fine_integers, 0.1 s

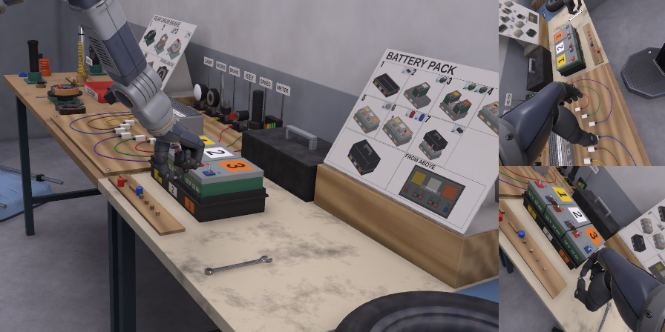R 378 -323 115, 0 0 -100, 94 35 0, 0, tips 17 35 106, 19 56 108, 6 44 64, -10 41 57, -22 41 52. L 420 269 251, -7 25 -97, -25 93 26, 85, tips 15 3 124, 21 -97 125, 4 -97 125, -12 -98 122, -27 -94 107. Base. Camera -91 -1344 534, 50 80 -32, 86 -51 6
37845,-32270,11459,17863,25772,-26,0,1738,3547,10611,1889,5593,10804,650,4435,6422,-962,4136,5747,-2182,4134,5225,42046,26930,25133,3986,-30555,-4052,8474,1513,300,12431,2111,-9650,12526,377,-9696,12533,-1246,-9756,12166,-2743,-9445,10719,0,0,0

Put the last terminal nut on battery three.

38518,-31656,13109,13244,28432,-15,0,1782,3911,10493,1871,5251,10649,651,4447,6423,-974,4085,5799,-2129,4057,5275,42000,26925,25128,3992,-30566,-4025,8524,1516,338,12362,2116,-9667,12523,375,-9703,12497,-1242,-9772,12164,-2816,-9742,10576,-2,11,0
